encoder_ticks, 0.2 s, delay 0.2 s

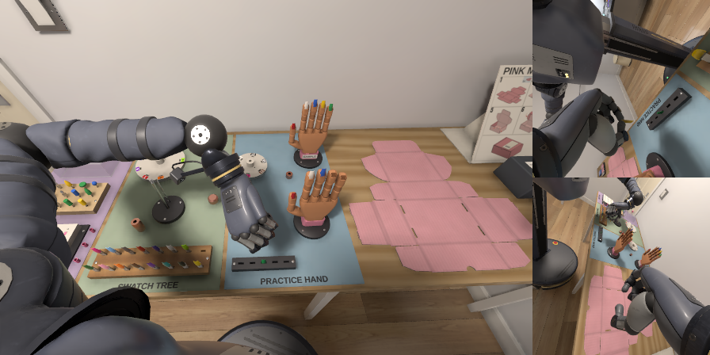R joints 116 78 -99 87 131 -95 -69, 440 -409 276, 0 0 -100, 8 100 0, 14, tips 17 26 106, 17 67 108, 7 44 74, -10 40 66, -21 39 59. L joints 74 61 -81 130 124 -64 -111, 310 91 136, 19 -53 -82, 93 37 -2, 0, tips 17 -38 106, 19 -52 108, 6 -43 71, -10 -41 63, -21 -39 57. Torso joints 646. Base. Head 19 50. Camera 122 25 551, 61 21 -77, 32 -95 0
3373,2936,917,3038,3535,967,1264,14,17,26,106,17,67,108,7,44,74,-10,40,66,-21,39,59,2889,2739,1131,3526,3462,1320,781,0,17,-38,106,19,-52,108,6,-43,71,-10,-41,63,-21,-39,57,646,0,0,2048,2263,2617

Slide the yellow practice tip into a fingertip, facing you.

3374,2934,917,3037,3536,965,1264,14,17,27,106,17,67,108,7,44,74,-10,40,66,-21,39,59,3011,2598,1195,3378,3576,1254,891,0,17,-39,105,19,-52,107,6,-43,72,-10,-41,63,-21,-39,57,645,0,0,2048,2262,2617
